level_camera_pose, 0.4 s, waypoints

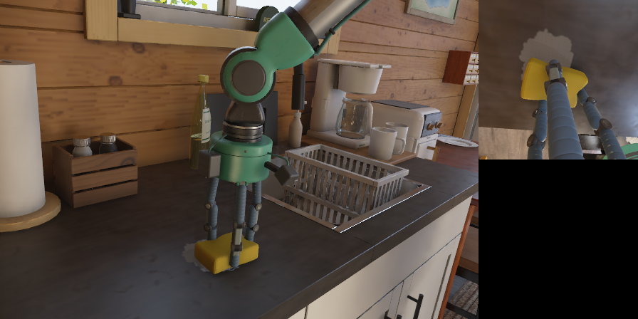R 15 348 598, -1 100 1, -14 -1 99, 61. Camera 524, 2 30 95, 100 -8 0
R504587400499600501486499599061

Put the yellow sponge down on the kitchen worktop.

R491587385499600501486499599060
